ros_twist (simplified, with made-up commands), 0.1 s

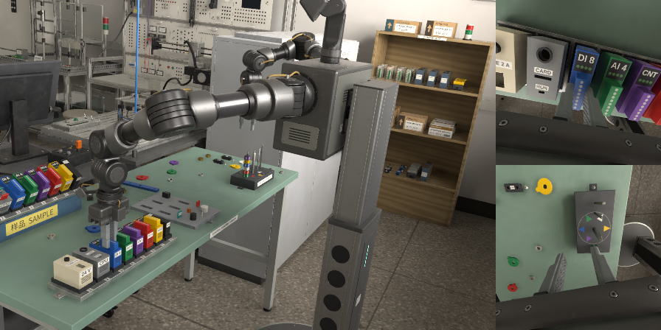R 504 -321 243, 0 0 -100, -97 -24 0, 39. L 391 610 91, -1 0 -100, 5 -100 0, 16. Base. Camera -518 1531 761, 45 -84 -31, -86 -50 9

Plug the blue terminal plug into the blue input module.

right_twist: {linear: {x: 0.000, y: 0.000, z: 0.000}, angular: {x: 0.00, y: 0.00, z: 0.00}}
right_gripper: {position: 0.039}
left_twist: {linear: {x: 0.000, y: 0.000, z: 0.000}, angular: {x: 0.00, y: 0.00, z: 0.00}}
left_gripper: {position: 0.026}
cmd_vel: {linear: {x: 0.000, y: 0.000}, angular: {z: 0.00}}
